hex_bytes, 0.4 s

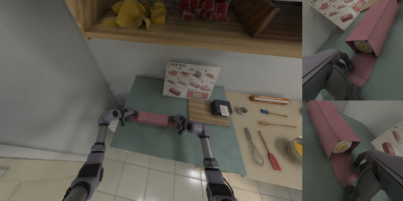R 196 789 283, -1 100 1, -43 -2 90, 21, tips 14 21 108, 23 69 108, 5 44 74, -11 40 66, -27 38 60. L -167 789 339, 2 100 1, -68 2 -74, 20, tips 15 -21 108, 23 -70 108, 5 -43 74, -11 -40 65, -27 -38 59. Base. Head 0 57. Camera 787, 0 84 54, 100 0 0

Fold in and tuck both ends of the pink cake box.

84B8318198D581A933C3A80880D80280A8168158008008007FF80580E8008008008477C78197308196D6C1A8028117FE7F87E080B8007F3803800800811800800800800800800800800
